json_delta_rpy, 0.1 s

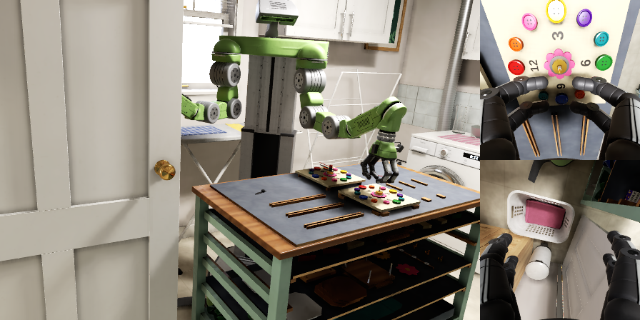R 477 -339 80, 0 0 -100, 49 87 0, 126, tips 18 -74 147, 18 74 147, -18 74 147, -18 -74 147. L 514 501 88, 5 -5 -100, 76 64 0, 28, tips 19 22 131, 18 -23 130, -18 -22 131, -18 22 130. Base. Camera 1946 340 522, -94 -22 -27, -25 97 6

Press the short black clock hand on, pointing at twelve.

{"left": {"position": {"x": 0.0, "y": -0.1, "z": 0.9}, "grip": 0.22}}
